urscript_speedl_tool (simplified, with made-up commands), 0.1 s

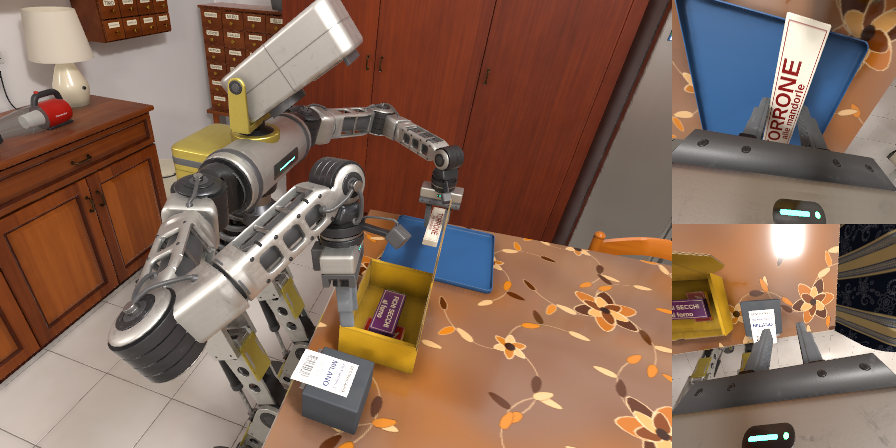R 40 455 461, 13 97 -19, -17 -17 -97, 34. L 317 629 995, 1 100 0, -94 1 35, 39. Base. Camera 751, 2 54 84, 100 -4 0

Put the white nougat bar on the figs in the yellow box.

right: speedl(in_tool([0.000, 0.000, 0.000, 0.00, 0.00, 0.00]), a=5)
right: rq_move(176)
left: speedl(in_tool([0.141, 0.180, -0.014, 0.00, 0.00, 0.00]), a=5)
left: rq_move(176)
set_base([0.000, 0.000, 0.00])
